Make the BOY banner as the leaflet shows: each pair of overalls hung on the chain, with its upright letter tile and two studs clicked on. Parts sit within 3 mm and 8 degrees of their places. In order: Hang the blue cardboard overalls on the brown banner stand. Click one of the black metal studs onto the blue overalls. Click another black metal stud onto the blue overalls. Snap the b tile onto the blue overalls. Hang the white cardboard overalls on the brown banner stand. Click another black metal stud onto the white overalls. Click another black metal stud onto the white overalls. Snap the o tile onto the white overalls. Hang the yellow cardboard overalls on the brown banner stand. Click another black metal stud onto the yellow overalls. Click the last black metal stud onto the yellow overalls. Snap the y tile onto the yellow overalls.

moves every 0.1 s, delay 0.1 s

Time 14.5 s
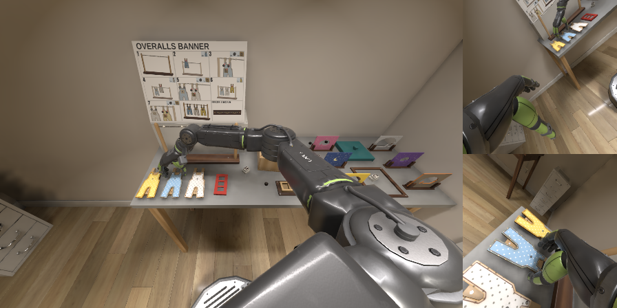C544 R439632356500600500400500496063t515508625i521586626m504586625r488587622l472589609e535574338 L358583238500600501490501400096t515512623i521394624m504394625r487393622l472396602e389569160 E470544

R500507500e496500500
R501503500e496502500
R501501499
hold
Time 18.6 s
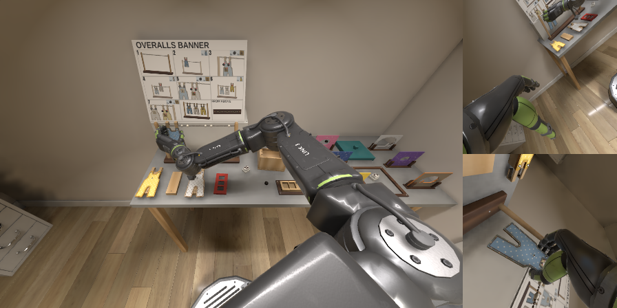C544 R439598385499498600400506499044t516516625i521575625m504575625r487573621l472572609e534564340 L358581239500600501490501400096t515512623i521394624m504394625r487393622l472396602e388569161 E470544

R501507501
R501505499501500500500
hold
hold
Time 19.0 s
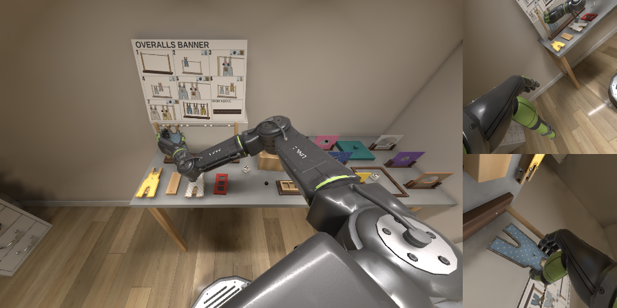C544 R439601385500495600400506500044t515516624i521575625m504575625r488574621l472572609e533567339 L358581238500600501490501400096t515512623i521394624m504394625r487393622l472396602e388568160 E470544

hold
hold
Rt500506500i500497500m500498500r500499500
Rt501500500i500499500m500499500r500499500
Rt500498500i500502500m500502500r500502500l500502500
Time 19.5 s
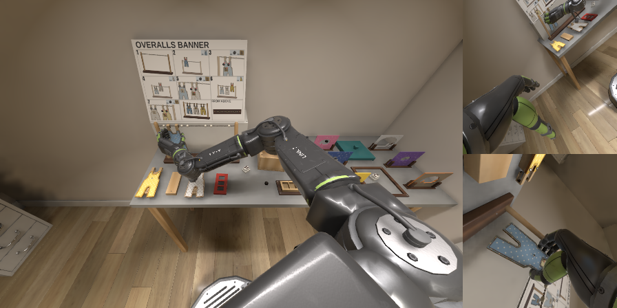C544 R439601385500495600400506500045t515516624i521576625m504575625r488574621l472572609e533567339 L358581238500600501490501400096t515512623i521394624m504394625r487393622l472396602e388569160 E470544

Rt500496500i500504500m500505500r500505500l500505500
Rt500493500i500508500m500510500r500510500l500514500
Rt500495500m500507500
Rt500498500
